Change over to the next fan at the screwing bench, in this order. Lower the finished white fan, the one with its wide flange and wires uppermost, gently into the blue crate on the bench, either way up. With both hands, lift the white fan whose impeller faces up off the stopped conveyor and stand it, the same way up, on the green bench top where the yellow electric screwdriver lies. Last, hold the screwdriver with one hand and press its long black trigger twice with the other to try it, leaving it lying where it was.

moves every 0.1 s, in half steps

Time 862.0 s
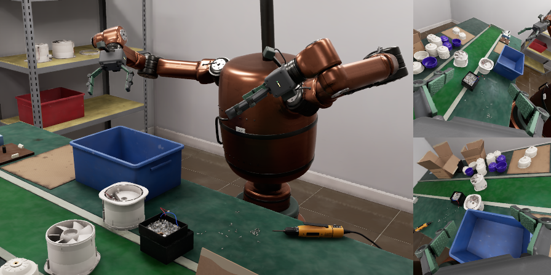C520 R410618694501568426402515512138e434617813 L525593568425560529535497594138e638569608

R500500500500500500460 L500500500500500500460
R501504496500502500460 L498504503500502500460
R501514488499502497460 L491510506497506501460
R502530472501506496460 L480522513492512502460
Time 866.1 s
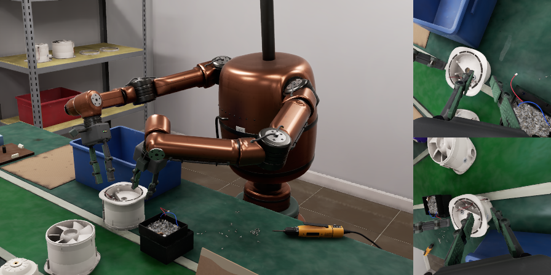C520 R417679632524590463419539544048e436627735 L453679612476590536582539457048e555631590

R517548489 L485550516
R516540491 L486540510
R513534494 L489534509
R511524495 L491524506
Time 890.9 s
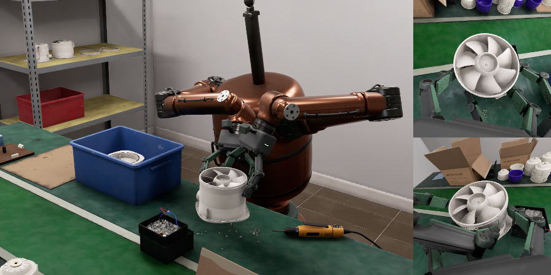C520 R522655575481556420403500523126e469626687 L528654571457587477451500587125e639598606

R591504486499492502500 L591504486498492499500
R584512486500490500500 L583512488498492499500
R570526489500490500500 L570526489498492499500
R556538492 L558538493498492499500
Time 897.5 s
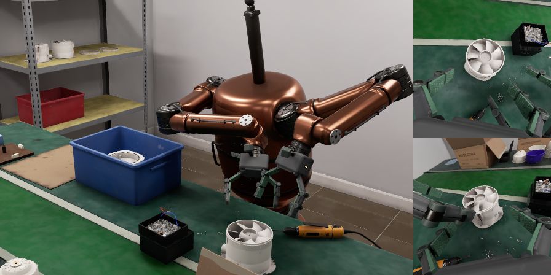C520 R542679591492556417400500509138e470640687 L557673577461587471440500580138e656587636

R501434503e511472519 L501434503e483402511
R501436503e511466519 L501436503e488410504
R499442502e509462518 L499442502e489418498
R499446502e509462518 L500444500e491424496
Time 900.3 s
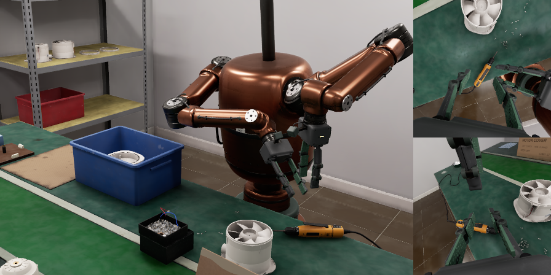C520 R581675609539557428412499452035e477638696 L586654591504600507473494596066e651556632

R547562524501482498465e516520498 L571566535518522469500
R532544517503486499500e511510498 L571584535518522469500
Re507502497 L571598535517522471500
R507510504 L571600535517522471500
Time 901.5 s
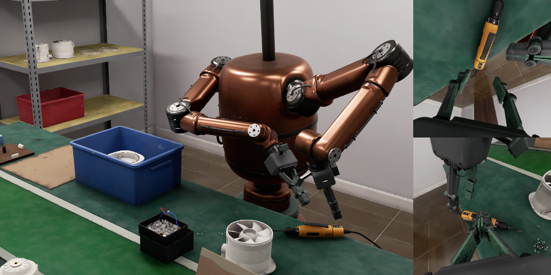C520 R588684613546558432417500444000e479641696 L610685603541589522493479597066e642567613

hold
hold
L501504503498500503500
L503510502494500508500
L507522504490500515500
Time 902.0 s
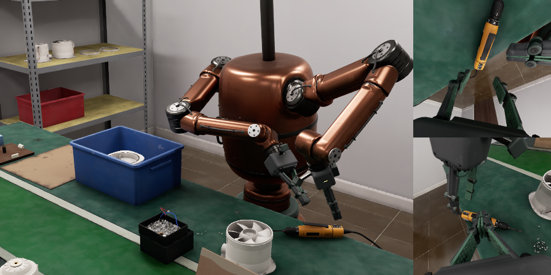C520 R588684612546558432417500444000e479641696 L610686603540589521493480598066e642566613

L511532505486500522500
L514544507481500528500
L517552507478500533500
L516554508478500533500
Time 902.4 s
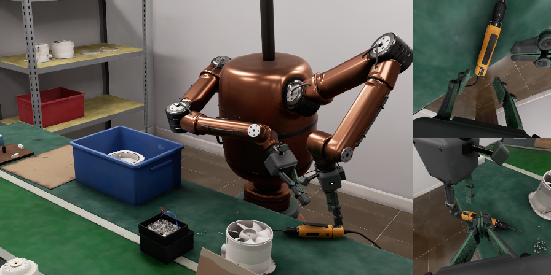C520 R588684613546558433417500444000e479641696 L613693604526596512496489599066e644561619

R502500501 L513552506479500532500
R503504495499496502500 L509548504483500525500
R504510486500492500500 L507544504488500518500
R509522475500486500500 L505538503
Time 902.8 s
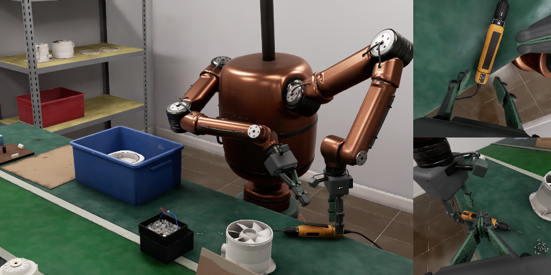C520 R588685612547558433418500442000e479641695 L614701605511599501497499600066e645559622

R511530469500482500500 L503532502
R509536468498482499500e514478486 L500522500499500502500
R505536474498486499500e513484487 L500516500500500500460
R503532485498490499500e510494492 L500508500500500500460
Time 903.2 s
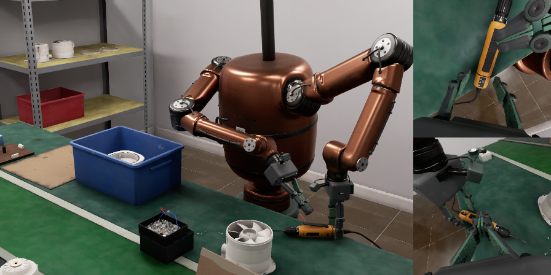C520 R590691606553558438424500435000e482638693 L615706605509600500497500600066e645562619

R502524494 L499502502500500500460
R501514498500498500500 L499500502500500500460
L499498502500500500460
L500498500500500500460
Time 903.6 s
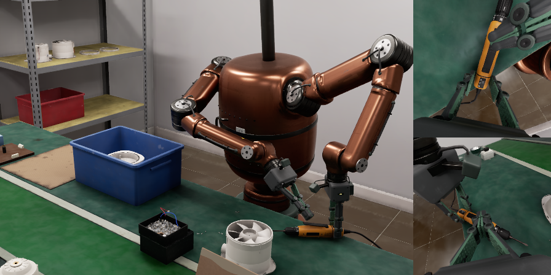C520 R590694606555557439426500433000e483638693 L615707605509600500497500600037e644563619

L500498500500500500463
hold
R499498502
hold
hold
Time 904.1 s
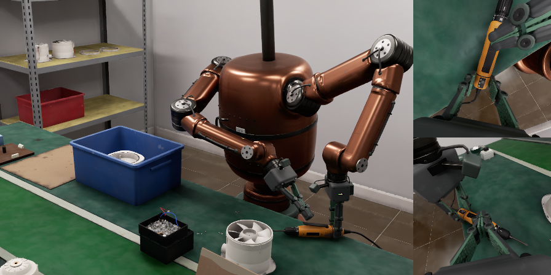C520 R590694606555558439426500433000e482638693 L615707605509600500497500600036e644562619

hold
R499512502
R500524500
R500534500
R500534500
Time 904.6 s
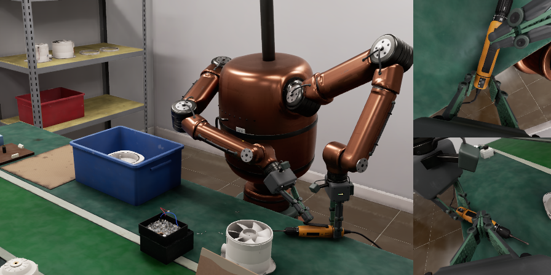C520 R590697606555557439426500433000e483640693 L615707605509600500497500600036e644562619

R499532502
R499532502
hold
hold
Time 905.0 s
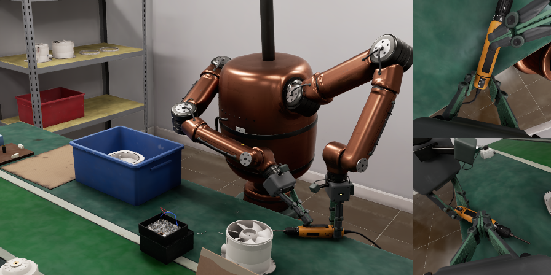C520 R590699606556556438426500433000e483642694 L615707605509600500496500600036e644563619

R499508502
R499494502
R499476502
R499468502
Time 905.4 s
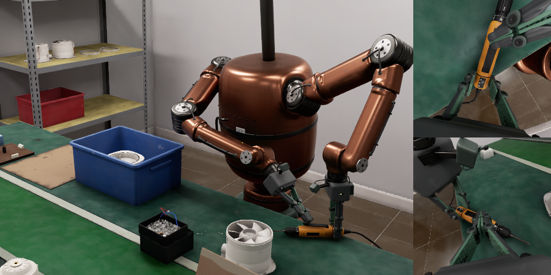C520 R590697606555557439426500433000e483641693 L615707605509600500496500600036e644562619

R499472502
hold
R500504500
R500524500e504506501
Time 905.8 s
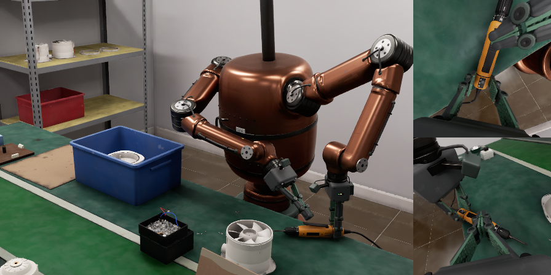C520 R590694606555558439426500433000e482639693 L615707605509600500497500600036e644562619

R499536502
R499536502
R499530502
R499532502
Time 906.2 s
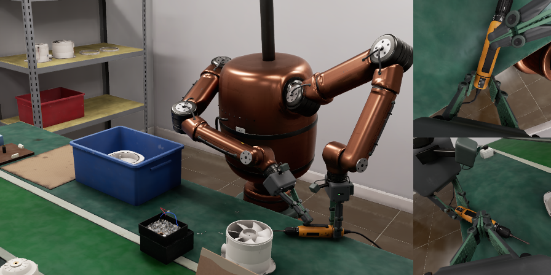C520 R590698606555557439426500433000e483641694 L615707605509600500497500600036e644563619

hold
hold
R502508501
R502494501
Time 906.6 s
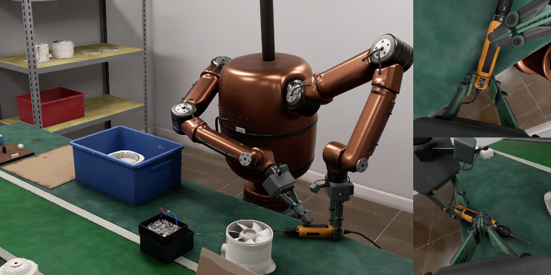C520 R590699606556556438426500433000e483642694 L615707605509600500497500600036e644563619

R502476501
R502468501
R499472502
R497478501
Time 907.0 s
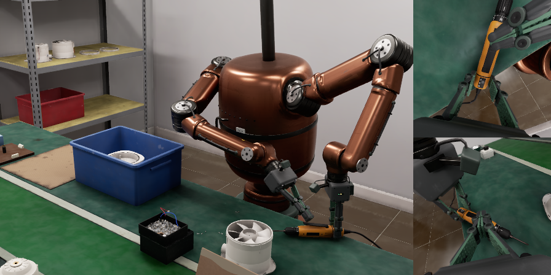C520 R590695606555558439426500433000e483639693 L615707605509600500497500600036e644562619

R499490502
hold
hold
R501486503500500500540 L499500502500500500529
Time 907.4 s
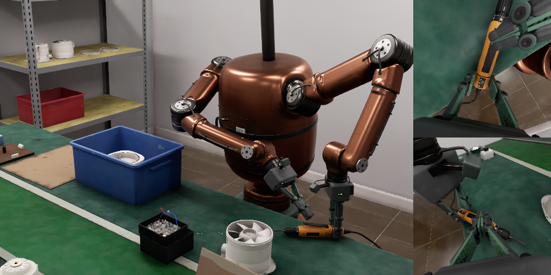C520 R590694606555558439426500433000e482639693 L615707605509600500497500600036e645562619

R498472506 L499498502
R494450516e480470501 L501492503
R488434528e468464505 L502484501
R483420544e456460512 L500472500
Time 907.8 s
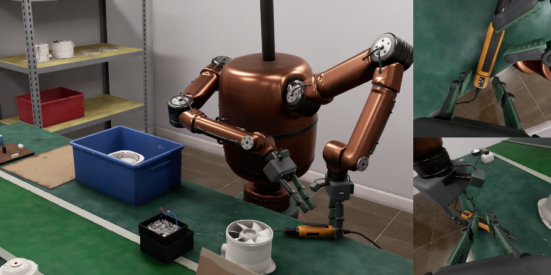C520 R589685609555558439426500433025e480635693 L615705605509600501497500600064e645562620

R479420553e453462517 L501458496
R480432552e457468517 L501442484503500502500
R485450541e467476514 L505430470507500504500
R491472525 L508420448512500508500
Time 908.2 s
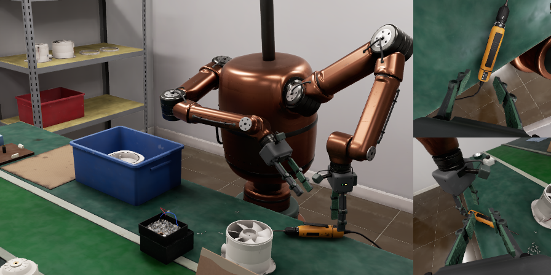C520 R586674616554558439426500433040e472629696 L615695602508600503497498600066e647556627

L509416429517500511500
L508416419520500513500
R502500501 L508420419519500515500
L507434432516500513500
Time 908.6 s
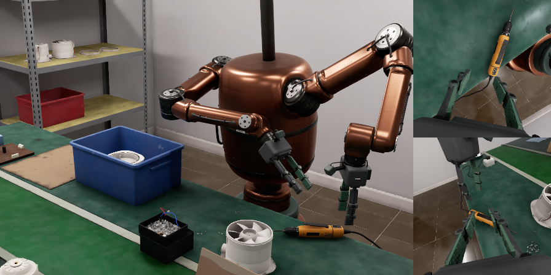C520 R585673617555558439426500433040e471629696 L617681588500599513497487599066e652557634

L505450448511500509500
L503472471507500504500
hold
L499496497
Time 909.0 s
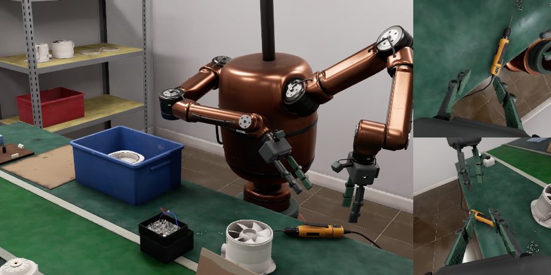C520 R586673617555558439426500433040e471629696 L618677583497598518498482598066e653558633

hold
hold
hold
hold
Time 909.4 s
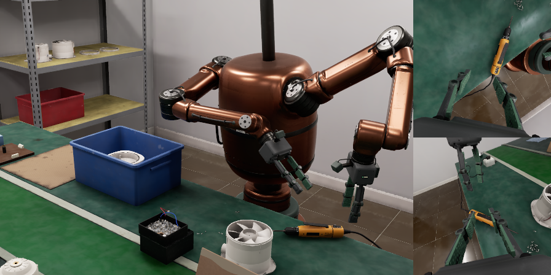C520 R586673617555558439426500433040e471629696 L618676583497598517498483598066e653558633

hold
hold
hold
hold
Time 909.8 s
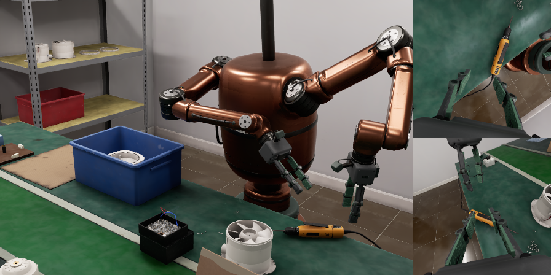C520 R586673617555558439426500433040e471629696 L618676583497598517498483598066e653558633

done
